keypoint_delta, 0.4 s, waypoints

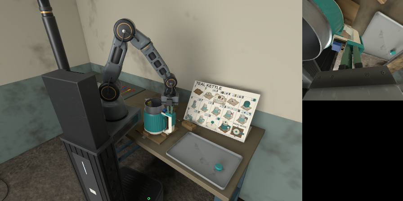R 84 527 849, 0 100 0, 98 0 -19, 8. Base. Camera 736, -3 47 88, 100 6 0

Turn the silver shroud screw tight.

R500500500517499517483499486 B500500500
